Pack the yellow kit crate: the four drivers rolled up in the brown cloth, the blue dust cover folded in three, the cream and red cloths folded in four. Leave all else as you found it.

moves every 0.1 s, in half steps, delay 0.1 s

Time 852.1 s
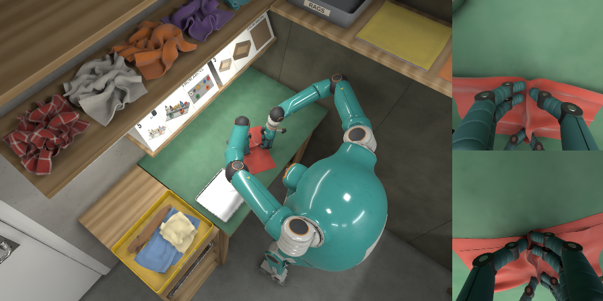C560 R556855468485598491516494402004t500491642i512512645m488511645e630770496 L528855458509600499470503595007t500512644i512489645m488487646e516777387

Rt500497502 Lt500508503i500493503
hold
Rt500498501i500501501m500501501 Lt500508503i500492503
Rt500498501m500501501
Rm500501501 Lt500508503
Li500492502
Lt500508502i500491502
R499502502t500497501
R498500503t500496501i500502501m500501500 Lt500509502
R496500502t500496501 Li500493503
R494500501t500496501i500503501m500502500 Lt500508503
R493500500t500496501 Lt500503501i500496501
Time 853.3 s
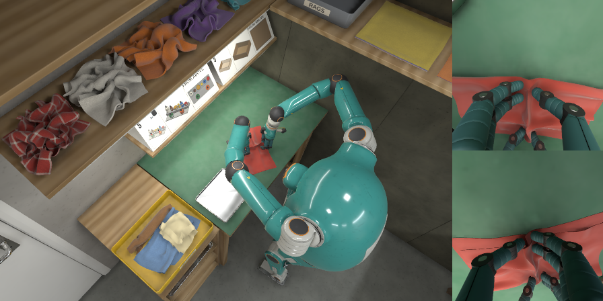C560 R556854468485598491516494401010t500487644i512513646m488514646e630770496 L528855458509600499471503596012t500516645i512485646m488486646e516777387

R493500500i500503501 Lt500496499i500502499m500503499
Rt500497501i500502501 Lt500491497i500506498m500506498
Ri500502501 Lt500491497
Rt500498501i500502501 Lt500492497i500507498m500505498
Lt500496499i500505499m500502500
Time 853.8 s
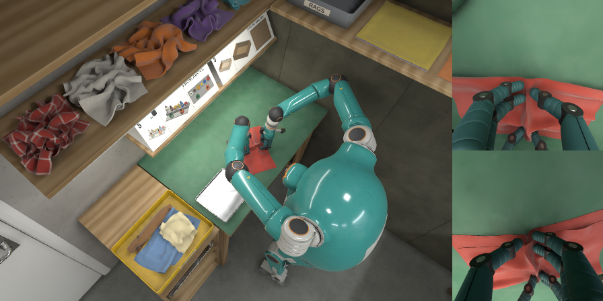C560 R555854467485598491516494401015t500484645i512515646m488515646e629770496 L528855458509600499470503595004t500510643i512487645m488491645e516777387

Ri500501501 Lt500500501i500503500m500500501
Lt500502501i500501501m500499501
Lt500502501
R499504502 Lt500502501i500500501
Lt500502501m500499501
Lt500503501
Rt500500501 Li500499501m500498501
hold
Ri500500499 Lt500502501
Rt500500499
Rt500502499i500498499
Rt500505498i500496499m500498499 Lt500502501
R500504500t500508498i500494499m500495499 L500504500i500498501
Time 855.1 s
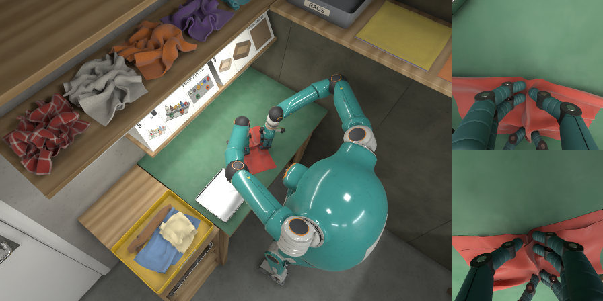C560 R555854468484598492516494401015t500484645i512516646m488515646e629770496 L528855458509600499470504595004t500510644i512489645m488489646e516777387

Rt500510497i500493498m500494498 Lt500498501i500502501m500504500
hold
Ri500494498m500496499 Lt500498501i500502501m500504500
Ri500496499 Lt500497501i500504501m500505500
Ri500496499 Lt500496500m500505500
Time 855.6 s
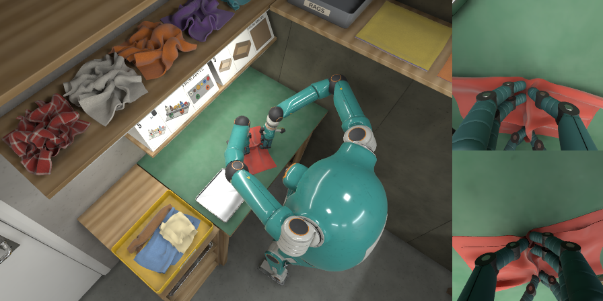C560 R555854468485598491516494401001t500493643i512511645m488511645e629770495 L528855458509600499470503595001t500509645i512490646m488492647e516777387

Rt500500501i500498500m500499500 Lt500495500i500500501m500506500
Rt500499501i500500501m500500501 Lt500499499i500500499m500507499
Lt500496498i500504498m500505497
Rt500501500i500498500m500499500 Lt500492496i500508497m500508496
Rt500503499m500497499 Lt500489496i500510497m500509495
Ri500497500
Rt500504498i500496499m500496498
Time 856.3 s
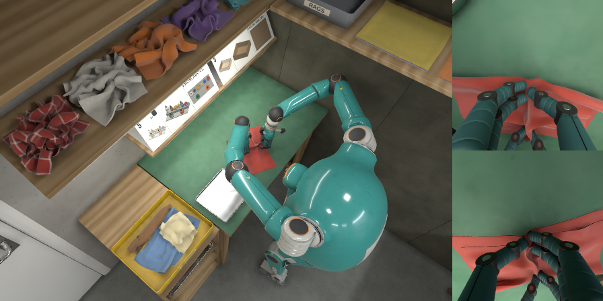C560 R555854467485598491516494401001t500492644i512509645m488510646e629770495 L528855458509600499470503595000t500507645i512491647m488494648e516777387

Rt500505498i500495499m500496498
hold
Rt500505498m500496499
hold
hold
Rt500511495i500491496m500491496 Lt500486493i500513495m500514494
Rt500515493i500487495m500488495 Lt500481490i500516493m500517492
Rt500515492i500487494 Li500517493
Rt500515492
Rm500488495 Lt500482490
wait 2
R500500500 L499502502
R502496501 L499498502
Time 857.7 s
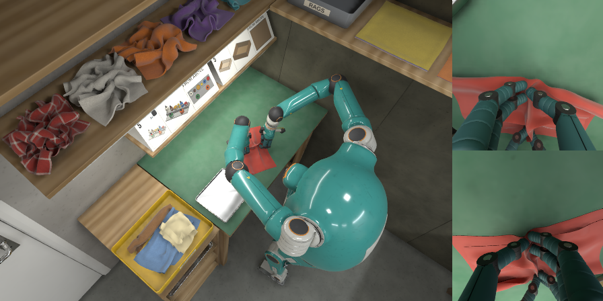C560 R555854468484598491516494401000t500494644i512509646m488508645e629770495 L528855458509600499470504595000t500506645i512491647m488494647e516777387

R502490501 L499492502
R502486501t500512494i500490496m500490496 L500486500
R500482500t500507497i500496499m500494498 L501484498
R501482498t500505498i500498499m500496498 L501484498
R503484500i500497499m500495498 L500482500
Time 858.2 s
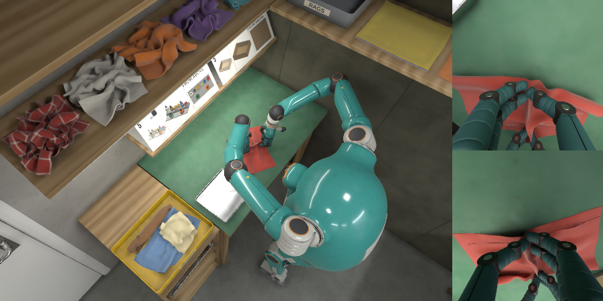C560 R555851468484598492516494401000t500494644i512506645m488509646e630769496 L528852458509600499470503595000t500506645i512492647m488494647e515775386

R502484501 L500482500
R502484501 L500484500
R503484500 L500484500
R503486500 L500484500
R502486501 L500484500
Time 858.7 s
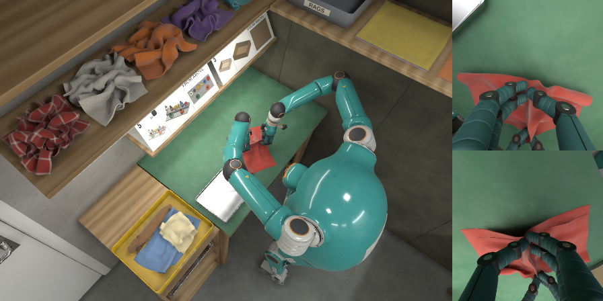C560 R555846468484598492516494401000t500494644i512506645m488509646e631766496 L528847458509600499470503595000t500506645i512492647m488494647e514772386

R502488501 L500488500
R500490500 L500492500
L500496500
hold
hold
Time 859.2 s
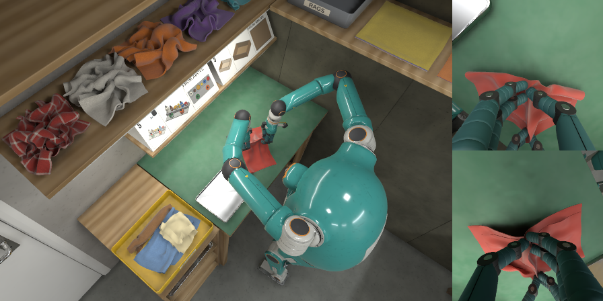C560 R556843468484598492516494401000t500494644i512506645m488509646e632764496 L528844458509600499470503595000t500506645i512492647m488494647e513770386

hold
R502494501 L500496500
R502488501 L501490498
R502482501 L500480500
R503478500 L500476500
R503474500 L500474500
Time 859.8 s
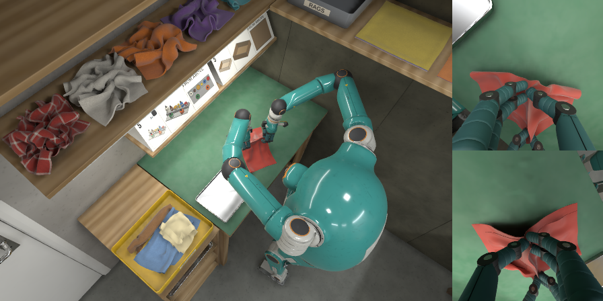C560 R556841468484598491516494401000t500494644i512506645m488509646e633763496 L528841458509600499470503595000t500506645i512492647m488494647e513769386

R501474498 L500474500
R500474500 L500472500
R500474500 L500472500
R500474500 L500474500
R500474500 L500474500
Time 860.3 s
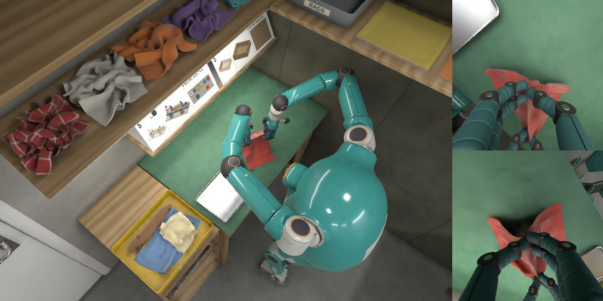C560 R556834468484598492516494401000t500494644i512506645m488509646e634760496 L528834458509600499470503595000t500506645i512492647m488494647e512765385

R500472500 L500474500
R500472500 L498474499
R498474499 L497474498
R497474498e498482499 L497472498
R497474498 L498474496
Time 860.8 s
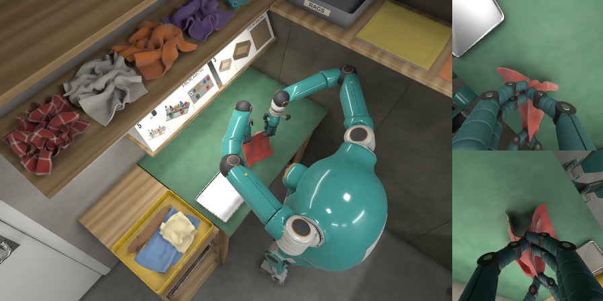C560 R556826468484598491516494401000t500494644i512506645m488509646e635756496 L528827458509600499470503595000t500506645i512492647m488494647e511761385

R498474496 L498474496
R496474495 L497474498
R495474496 L495472496
R495474496 L495474496
R495474496 L497476498
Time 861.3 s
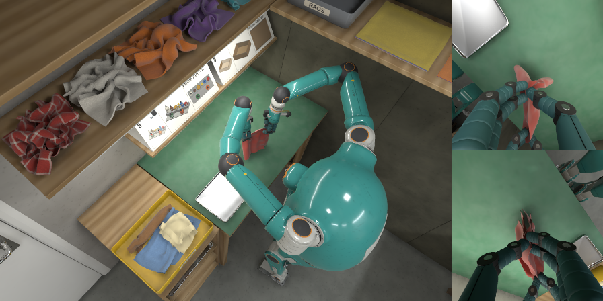C560 R555819467485598492516494401000t500494644i512506645m488509646e634753496 L527819457509600499470503595000t500506645i512492647m488494647e510757384

R497480498 L497480498
R498486499 L498486496
R498492499 L498492499
hold
hold
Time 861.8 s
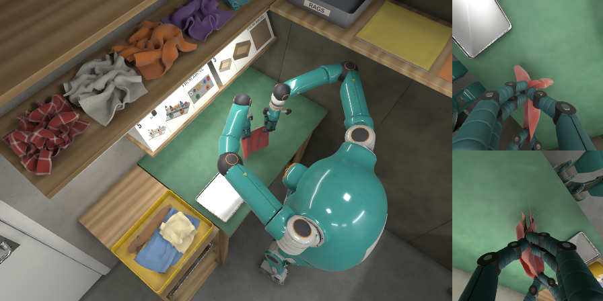C560 R554814466485598492516494401000t500494644i512506645m488509646e634751495 L526814456509600499470503595000t500506645i512492647m488494647e509754383

hold
hold
hold
R501498498
hold
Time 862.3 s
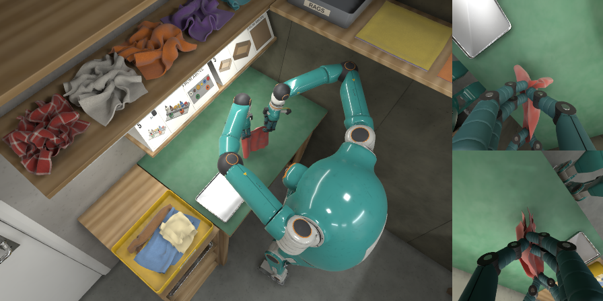C560 R554814466485598492516494401000t500494644i512506645m488509646e633751495 L526814456509600499470503595000t500506645i512492647m488494647e509754383

hold
hold
hold
hold
hold
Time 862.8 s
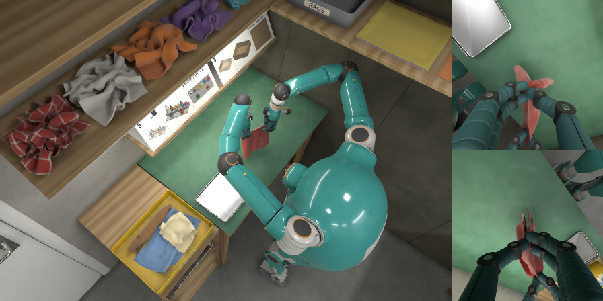C560 R554814466485598492516494401000t500494644i512506645m488509646e634751495 L526814456509600499470503595000t500506645i512492647m488494647e509754383

hold
hold
hold
hold
hold
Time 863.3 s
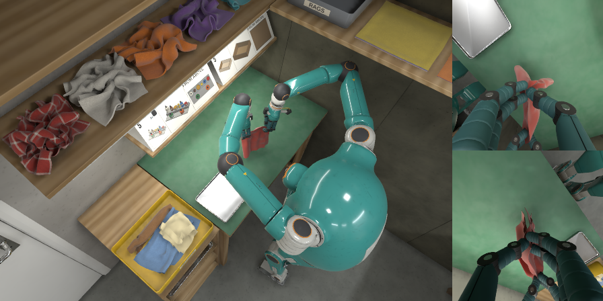C560 R554814466485598492516494401000t500494644i512506645m488509646e634751495 L526814456509600499470503595000t500506645i512492647m488494647e509754383

hold
hold
hold
hold
hold
hold
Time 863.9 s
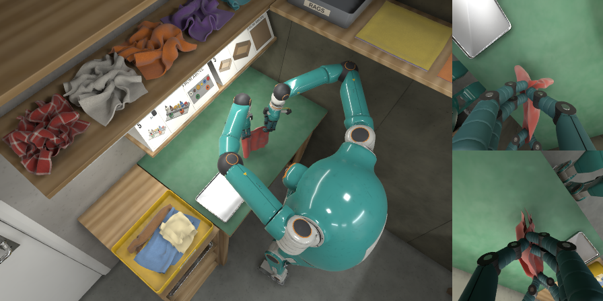C560 R554814466485598492516494401000t500494644i512506645m488509646e634751495 L526814456509600499470503595000t500506645i512492647m488494647e509754383

hold
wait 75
R496496495500496500500 L500496490500496500500
R494492488500494500500 L497492480500494500500
R492488480500490500500 L495488469500490500500
R491486474500486500500 L495486462500488500500
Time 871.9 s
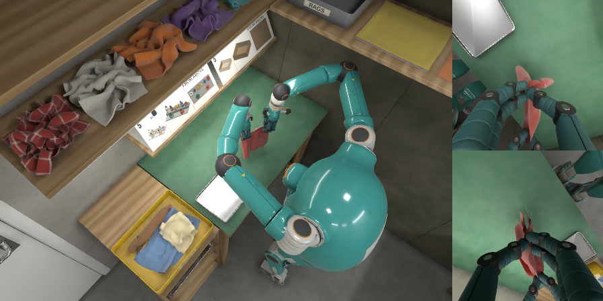C560 R554813465485598491519494402000t500494644i512506645m488509646e632751495 L526813453509600500467503594000t500506645i512492647m488494647e507753381

R489486470500486500500 L498484459500488500500
R489486470500486500500 L496486458498488499500
R491488469500488500500 L496488458498488499500
R491490469500488500500 L496488458500488500500
R492490467500488500500 L497488456500488500500
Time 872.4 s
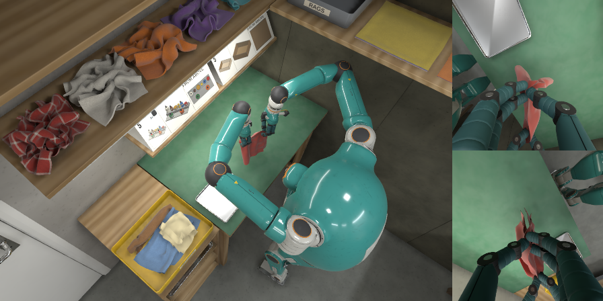C560 R551810456486598489531494405000t500494644i512506645m488509646e627750495 L525810442509600501456503590000t500506645i512492647m488494647e499750371

R492490467500488500500 L497490456498488499500
R490492466500488500500 L497492456498488499500
R490494466500488500500 L497494456500490500500
R493494465500488500500 L497496456500490500500
R493496465498488499500e473492493 L497496456498490499500
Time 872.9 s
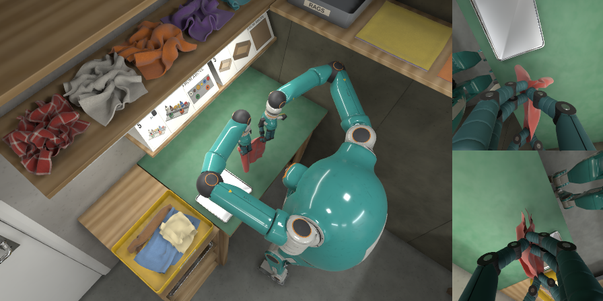C560 R548807447487598488542494409000t500494644i512506645m488509646e620750494 L524807430509600502447503585000t500506645i512492647m488494647e492748361

R491498464498488499500 L497496456497490498500
R490498466500488497500 L497498456497490498500
R493498465498490496500 L497498456497490498500
R492498463496490495500 L499498457495490496500
R492496463498488496500 L499498457495490496500
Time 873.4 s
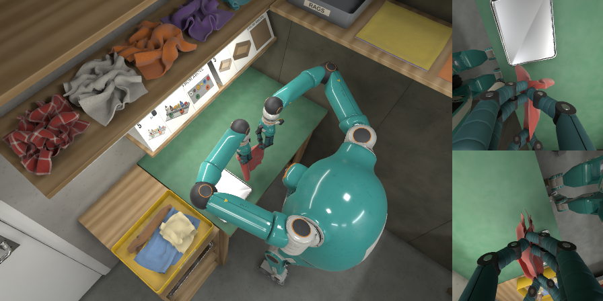C560 R546807437491599485551492415000t500494644i512506645m488509646e611749492 L524807418510599501439506579000t500506645i512492647m488494647e487747350

R492498463498488496500 L500498456495492496500
R494498461498490496500 L498498454497492498500
R494498461498490496500 L497498456497490498500
R494498461500490497500 L499498457495492496500
R494500461498490499500 L500498456495492496500
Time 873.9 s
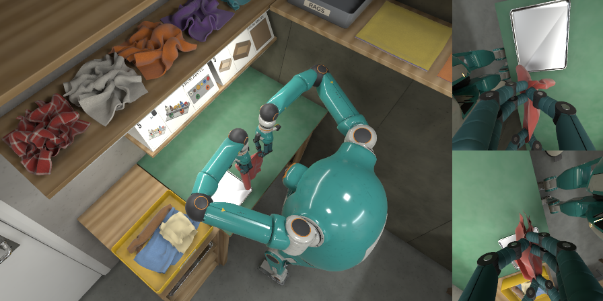C560 R544806427497598483560488421000t500494644i512506645m488509646e602749488 L523806406513599499432510573000t500506645i512492647m488494647e484746340

R494500461497490498500 L500500456497492498500
R494498461498490496500 L500500456497492498500
R495498459498490496500 L500500456498492496500
R495500459498490496500 L497498456498492496500
R495500459500490497500 L497498456497492498500m500517492
